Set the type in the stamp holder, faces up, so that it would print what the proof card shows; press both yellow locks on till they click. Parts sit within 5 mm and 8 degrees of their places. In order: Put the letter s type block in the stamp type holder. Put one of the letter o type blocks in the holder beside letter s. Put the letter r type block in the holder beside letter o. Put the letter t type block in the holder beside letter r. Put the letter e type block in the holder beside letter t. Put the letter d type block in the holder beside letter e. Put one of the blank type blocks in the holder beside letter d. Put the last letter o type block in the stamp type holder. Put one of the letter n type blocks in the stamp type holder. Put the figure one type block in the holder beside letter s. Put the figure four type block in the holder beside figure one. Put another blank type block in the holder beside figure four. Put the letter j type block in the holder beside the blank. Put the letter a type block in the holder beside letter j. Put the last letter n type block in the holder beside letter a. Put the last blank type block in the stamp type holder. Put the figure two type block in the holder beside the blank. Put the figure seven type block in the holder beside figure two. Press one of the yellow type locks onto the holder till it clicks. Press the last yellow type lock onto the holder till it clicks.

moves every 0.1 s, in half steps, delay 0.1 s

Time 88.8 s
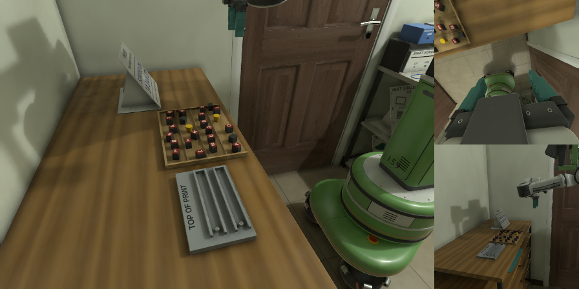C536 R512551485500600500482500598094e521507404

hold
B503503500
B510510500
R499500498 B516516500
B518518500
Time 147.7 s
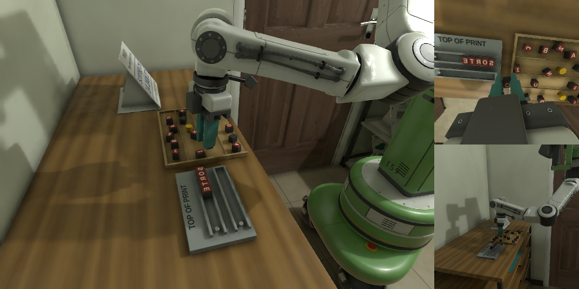C536 R490585366491600498441497581019e577539358

R506502409507404508500e517514506
R508506413508406507500e512512505
R507510423509414508500e507510505
R505512435508424507500
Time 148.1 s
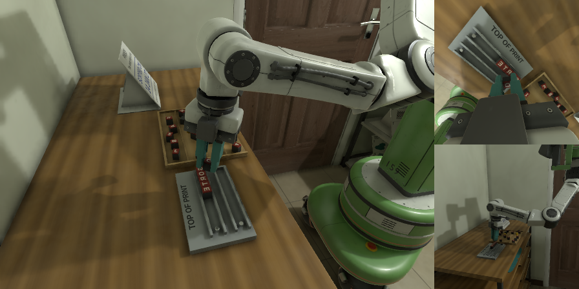C536 R491586347487599497403488522019e580542359

R504512454507444505500
R502510471505464504500
R501506486501482502500
R500502496
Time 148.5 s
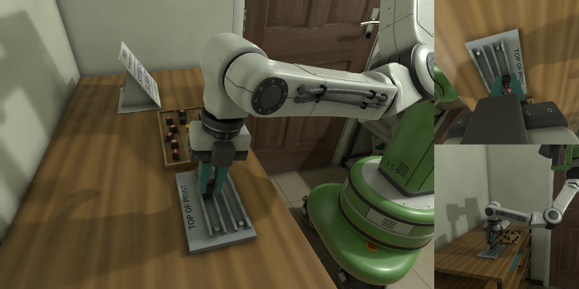C536 R492589336485599497404484478019e580544361

hold
hold
hold
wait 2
R501518502500500500504
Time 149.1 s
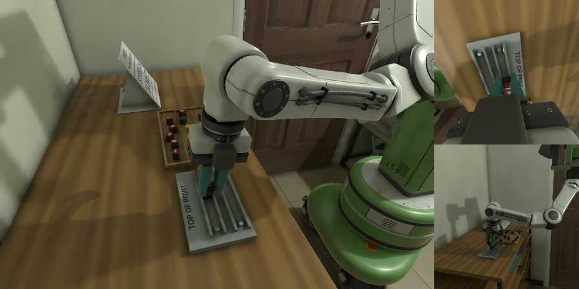C536 R492589336485599496404484475019e580544361

R501534502
R501532502
R500516500
R503506501
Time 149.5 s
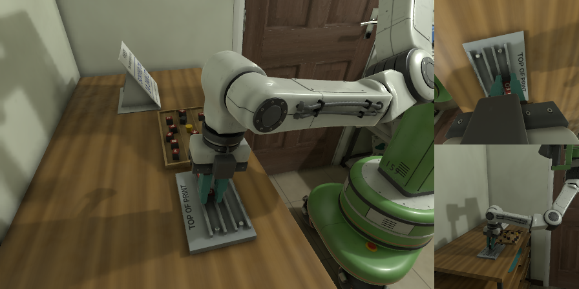C536 R493595336485599496404484475019e580546363

R506502503
hold
R503502501501500497500
R501506502503500489500
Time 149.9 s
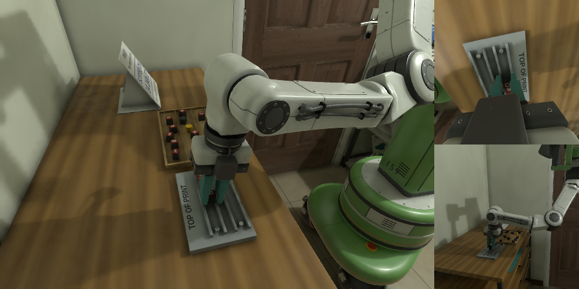C536 R493595336484599496404484475019e581547363

R499508503505500484500
R498508505505500481500
R497506506505500481500
R498504504504500486500
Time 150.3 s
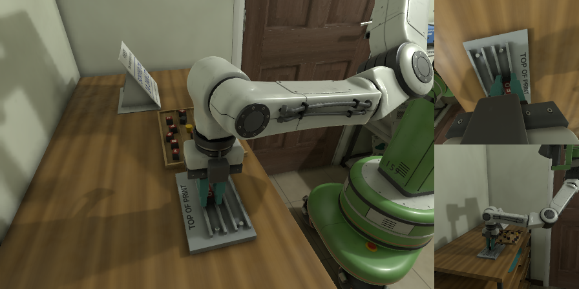C536 R492597336495600499403495475019e576543362

hold
hold
R501500502500500500510
R500500500500500500507
hold
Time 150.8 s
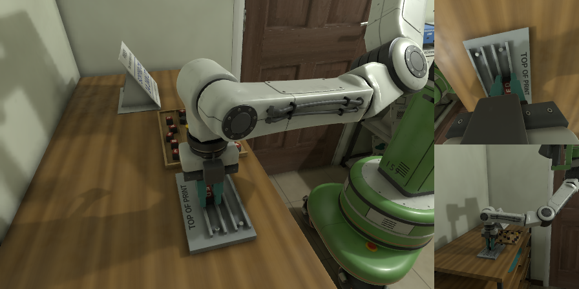C536 R492597337500600500403500475019e572541361

hold
hold
hold
hold
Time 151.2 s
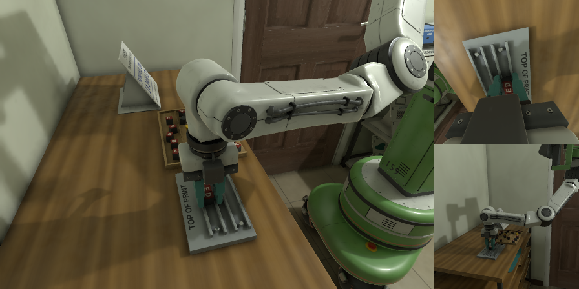C536 R492597337500600500403500475026e572541362

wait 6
R501496502
R501492502
R500484500
R500474500e500486488
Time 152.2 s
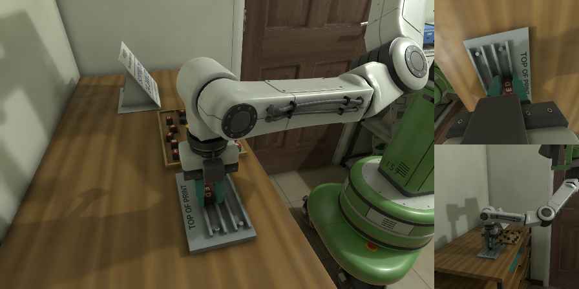C536 R492597337500600500403500475026e572541361

R500468500
R502468503500502500500
R504474511500512500500
R506480522500526500500
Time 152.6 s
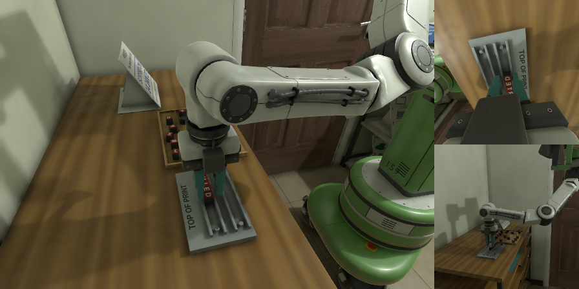C536 R492591337500600500403500475026e572539359

R511486535500548500500
R515490547500568500500
R518494561500584500500e525504495
R522498571500592500500e527502494
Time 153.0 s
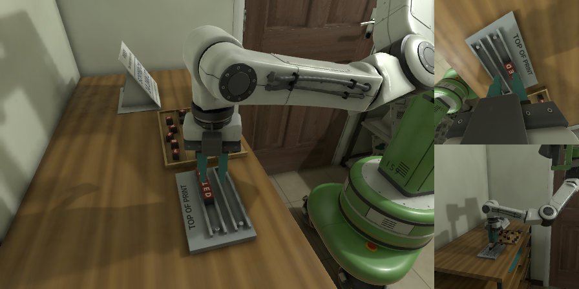C536 R494587344499600500400499509026e576540359

R524500574499596498500e524502493
R522500575501596497500e519500494
R522500575502596499500e515496494
R523498572502596499500
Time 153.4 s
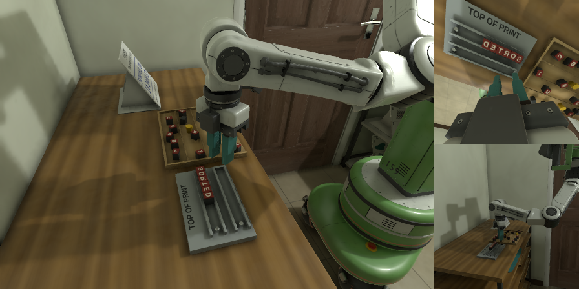C536 R499587360500600499430500572026e581540358

R523500572500596500500
R522500575500596500500
R522504575500596500500e500484488
R523508572502594499500
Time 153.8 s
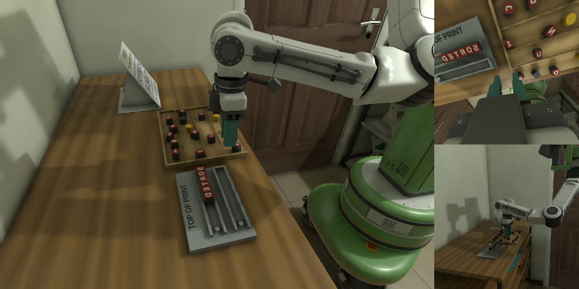C536 R503587376499600499495501600026e584539357

R520512564502588499500
R516514553500578500500
R510514538500558500500
R508512526500536500500
